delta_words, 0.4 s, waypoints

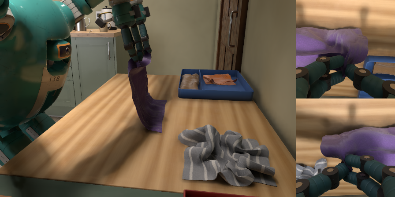R -36 119 708, 25 97 -4, 16 0 99, 0, tips 0 -4 141, 12 7 144, -12 2 143. L -8 118 867, 25 97 -4, 17 0 99, 0, tips 0 6 143, 12 -9 145, -12 -8 145. Base. Camera 318, 0 32 95, 100 1 0

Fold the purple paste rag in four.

R left 33 down 25 away 6 tipleft 3t500520486i500481490m500485492 L left 34 down 24 away 6 tipleft 3t500476484i500523488m500521489 B500500500
